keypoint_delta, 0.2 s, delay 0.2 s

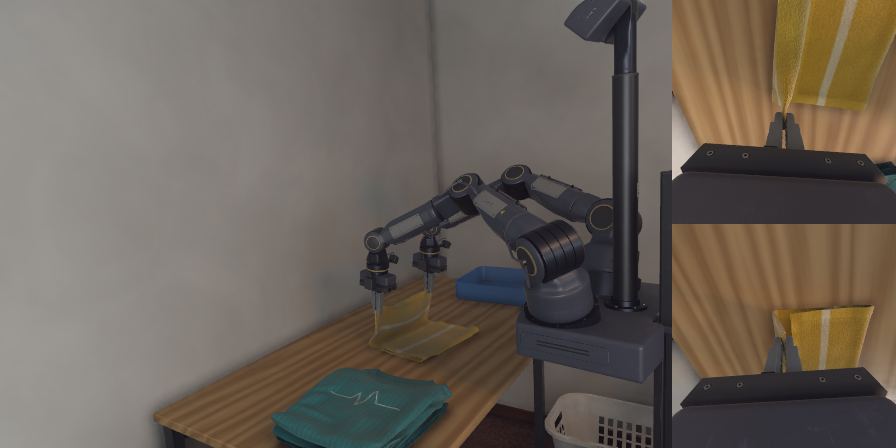R 280 514 1757, -7 100 7, 69 9 -72, 4. L 90 515 1574, -6 100 6, 70 9 -71, 4. Base. Camera 1404, -1 15 99, 100 8 0

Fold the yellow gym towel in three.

R536508464478491525471497532 L536508467470495531477490523
